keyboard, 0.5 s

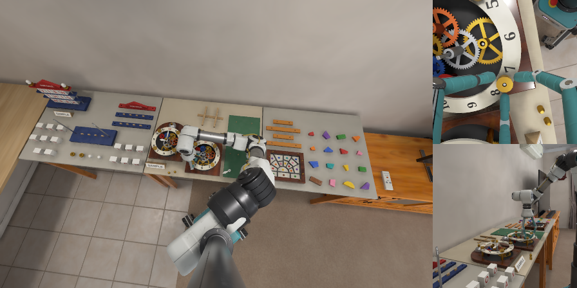R -156 1143 352, 0 100 0, -78 0 -62, 32, tips 0 -23 200, 19 11 199, -20 11 200. Base. Head -39 67. Camera 1229, 0 92 39, 100 0 0

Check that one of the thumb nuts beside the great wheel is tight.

> a1 f1 x11 thumb 0 7 0 index -4 -2 0 middle 5 -3 0
